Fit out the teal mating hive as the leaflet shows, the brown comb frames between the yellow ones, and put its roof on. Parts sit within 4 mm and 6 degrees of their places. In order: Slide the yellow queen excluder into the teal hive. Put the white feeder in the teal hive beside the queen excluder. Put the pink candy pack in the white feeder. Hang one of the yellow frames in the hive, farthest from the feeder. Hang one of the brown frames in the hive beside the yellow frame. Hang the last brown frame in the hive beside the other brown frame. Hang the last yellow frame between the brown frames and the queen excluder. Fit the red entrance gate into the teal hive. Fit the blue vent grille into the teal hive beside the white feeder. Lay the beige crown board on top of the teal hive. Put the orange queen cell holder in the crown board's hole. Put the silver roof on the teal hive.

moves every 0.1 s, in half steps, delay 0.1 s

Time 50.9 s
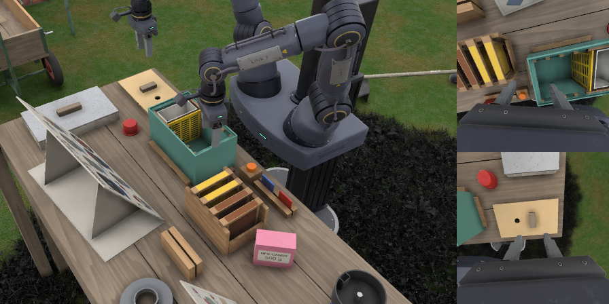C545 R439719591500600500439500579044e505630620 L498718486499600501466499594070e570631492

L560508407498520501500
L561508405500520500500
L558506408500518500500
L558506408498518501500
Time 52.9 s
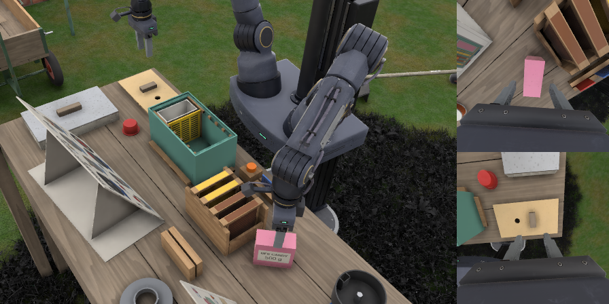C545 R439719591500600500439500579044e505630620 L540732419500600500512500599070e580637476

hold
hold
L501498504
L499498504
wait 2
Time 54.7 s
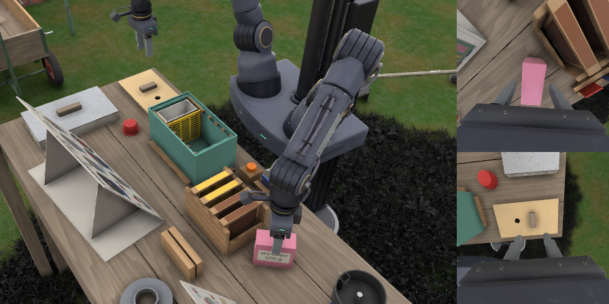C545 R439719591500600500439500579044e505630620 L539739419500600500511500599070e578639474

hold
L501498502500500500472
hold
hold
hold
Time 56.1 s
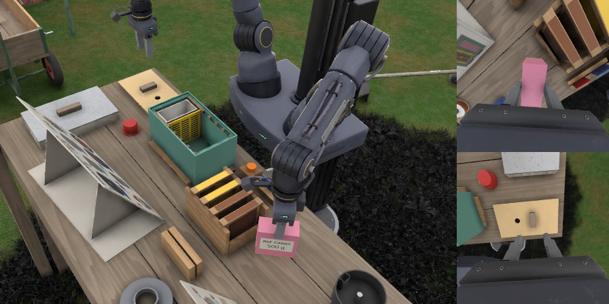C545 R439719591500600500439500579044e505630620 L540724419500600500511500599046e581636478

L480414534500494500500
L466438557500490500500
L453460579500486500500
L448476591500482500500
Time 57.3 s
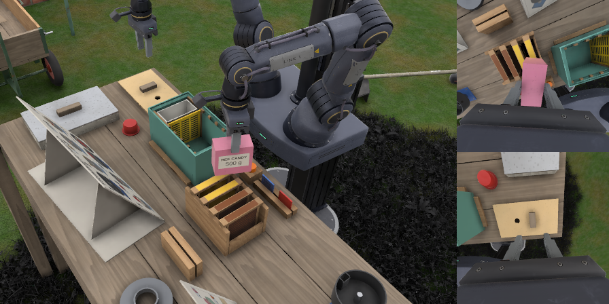C545 R439719591500600500439500579044e505630620 L509703468501600500478501598046e584630491

L447484593501482502500
L445484596501482502500
L444484592500482500500
L443482594500482500500
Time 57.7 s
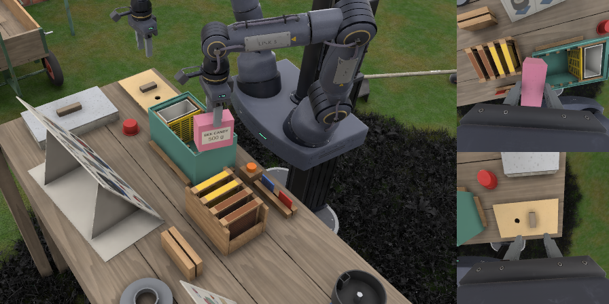C545 R439719591500600500439500579044e505630620 L497700488500600499465500594046e576630492

L445484594500480500500
L447484595501480502500
L445484596502482501500
L446484591502482499500
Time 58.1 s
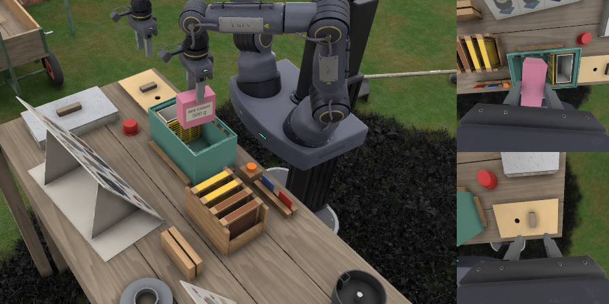C545 R439719591500600500439500579044e505630620 L484697509500600499452501588046e563631496

L448490589500482500500
L449498587501484502500
L461520569501488502500
L475542544500490500500
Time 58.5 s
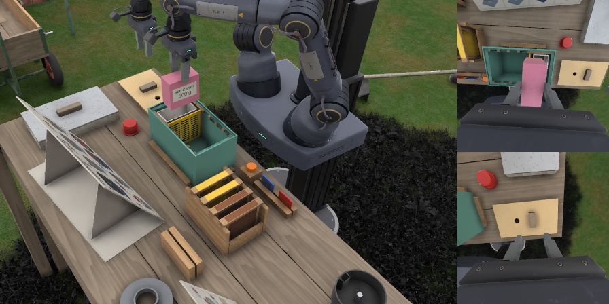C545 R439719591500600500439500579044e505630620 L472697528500600500442500581046e549633504

L489546520
L498534507
L504516499
hold
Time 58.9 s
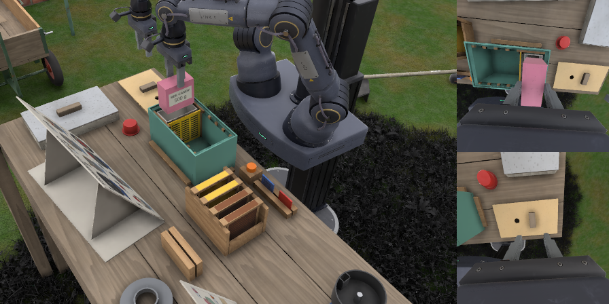C545 R439719591500600500439500579044e505630620 L470706532500600500439500579046e543636508

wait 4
L504496499
L505496496
hold
hold
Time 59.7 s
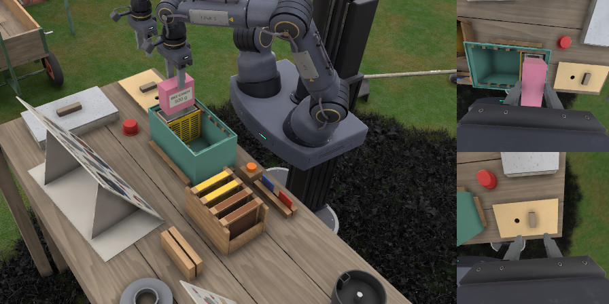C545 R439719591500600500439500579044e505630620 L470706532501600500439500579046e544636507

hold
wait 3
L502504499501500502500
L502516499
L504534499499498502500
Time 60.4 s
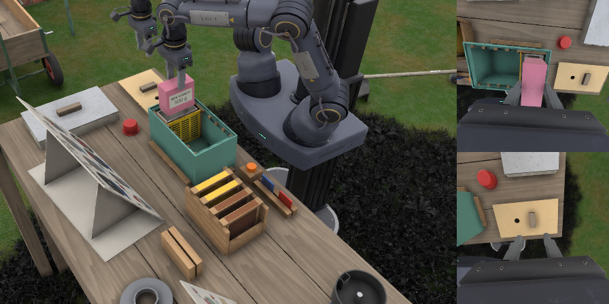C545 R439719591500600500439500579044e505630620 L470707532500600500439500579046e544636507

L504550499
L504564499500500500500
L503568497
L503560497
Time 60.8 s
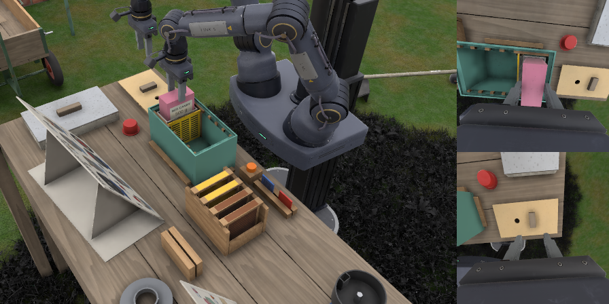C545 R439719591500600500439500579044e505630620 L470720531499600500439500579046e542637507

L504548499
L504534499
L504522499
L502508499
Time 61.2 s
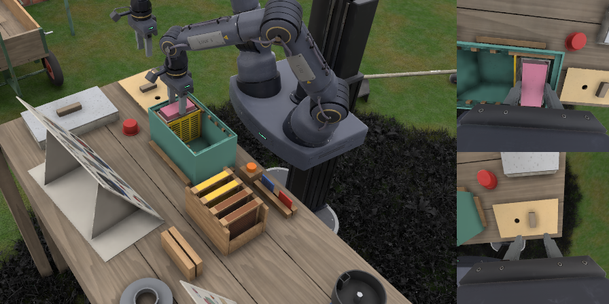C545 R439719591500600500439500579044e505630620 L470730531499600500438500579046e538639507

L502504499500500500510
L502500499500500500503
L504496499
L504486499
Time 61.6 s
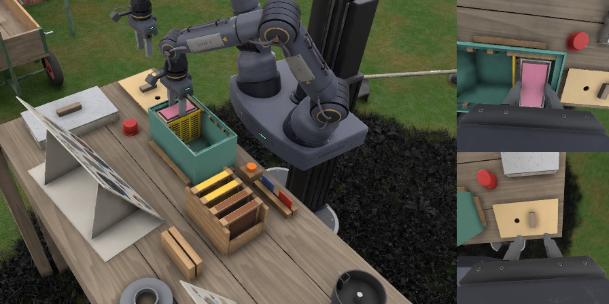C545 R439719591500600500439500579044e505630620 L470732531500600500438500579046e537640507

L504478501
L502472501
L502476499
L502486499
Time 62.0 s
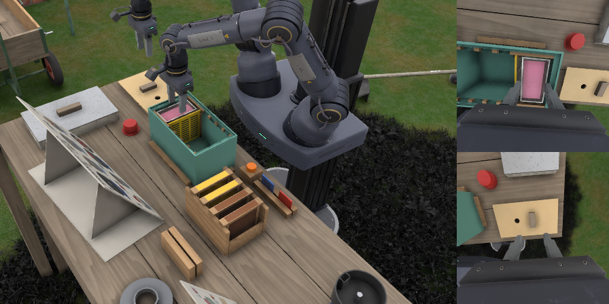C545 R439719591500600500439500579044e505630620 L470727531499600500438500579049e539639507

hold
hold
hold
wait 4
L505488496500500500485
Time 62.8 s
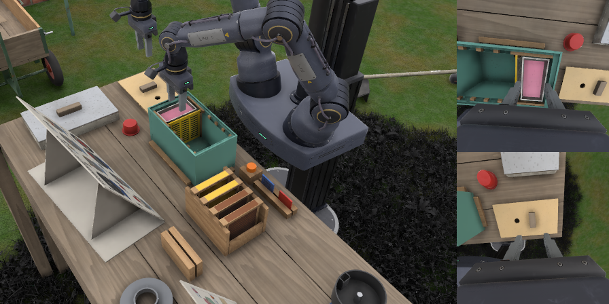C545 R439719591500600500439500579044e505630620 L470727531500600500438500579049e539638507

L507478488
L516478467
L525484441
L536486418
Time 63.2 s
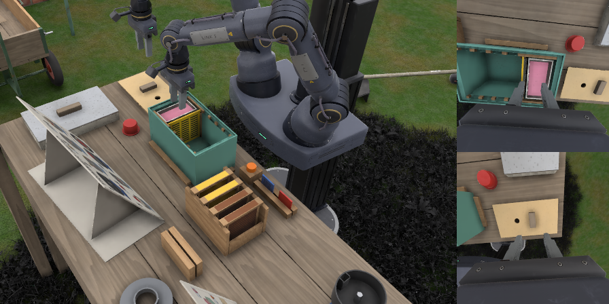C545 R439719591500600500439500579044e505630620 L472723526500600500439500579034e542637506

L541484406
L543484401
L543486401
L545486399
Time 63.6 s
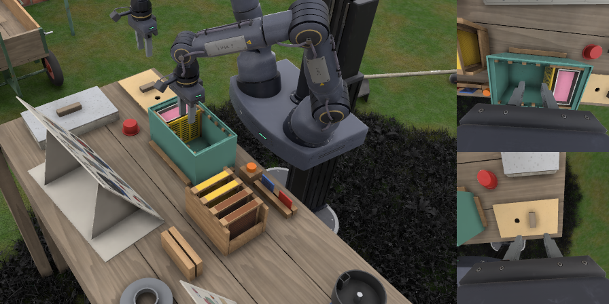C545 R439719591500600500439500579044e505630620 L480720507499600500438500579034e552634497

L543484399
L542484402
L542486397
L543494399500502500500
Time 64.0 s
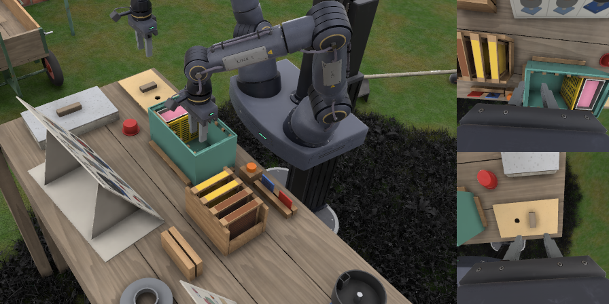C545 R439719591500600500439500579044e505630620 L489717485499600500438500579034e562633491

L542506402
L537526415
L531540431
L519542457
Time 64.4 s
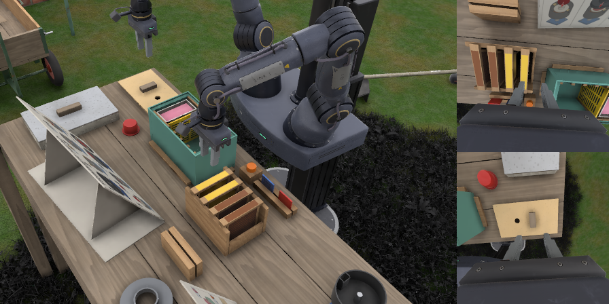C545 R439719591500600500439500579044e505630620 L497721465499600500439499579034e568633487

L510532483
L503518495
hold
hold
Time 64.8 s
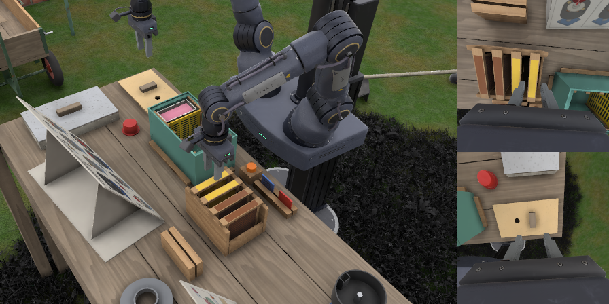C545 R439719591500600500439500579044e505630620 L499727461499600500439500579034e567635484

L502498501
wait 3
L501498504
hold
hold
L502500499
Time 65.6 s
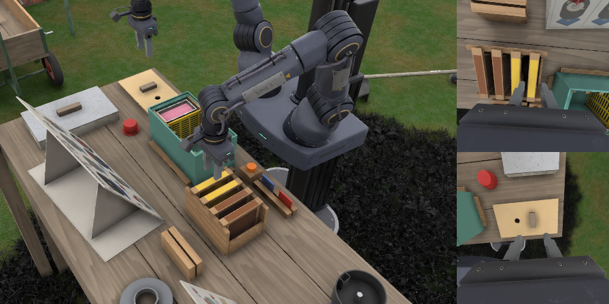C545 R439719591500600500439500579044e505630620 L499726462499600500439500579034e567635484

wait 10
L502506501
L502516501
L502526499
L500532500
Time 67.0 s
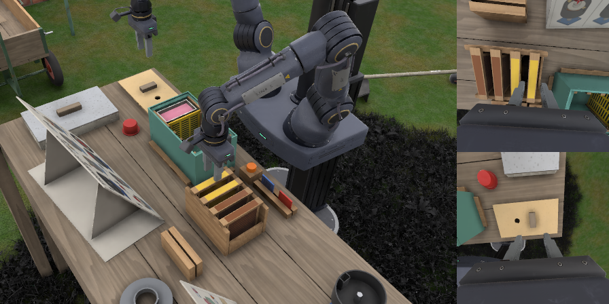C545 R439719591500600500439500579044e505630620 L499728462500600500439500579034e566635484

L500528500
L502520499
hold
L502502501
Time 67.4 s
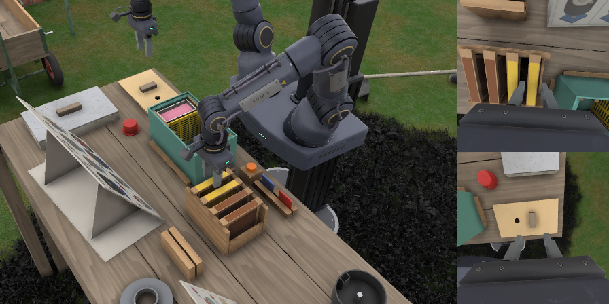C545 R439719591500600500439500579044e505630620 L499734461500600500439500579034e564636483

hold
L502498501500500500482
hold
hold
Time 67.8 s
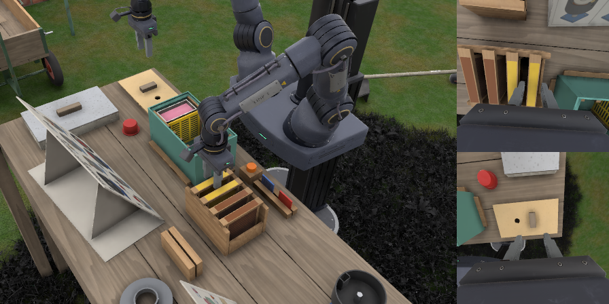C545 R439719591500600500439500579044e505630620 L499735461500600500439500579033e563636483

hold
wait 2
L500492500500500500493
L500478500500500500504
L501454502
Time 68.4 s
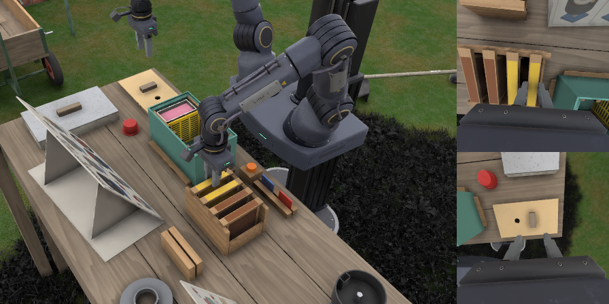C545 R439719591500600500439500579044e505630620 L499734461500600500439500579021e564636483

L502426501
L502404501
L502394501
L503398510
